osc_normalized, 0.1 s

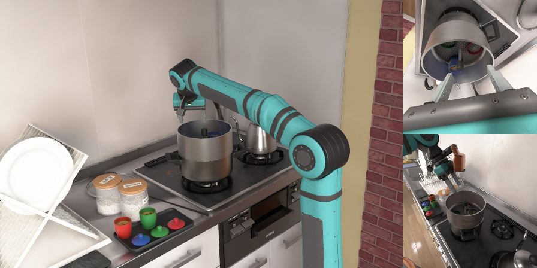R 626 -329 1145, 17 -46 -87, 93 38 -1, 72. Camera -153 1051 1711, 44 -82 -37, -89 -46 -5

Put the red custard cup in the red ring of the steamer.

[0.026, 0.127, -0.027, 0.001, 0.004, 0.115, -0.31]
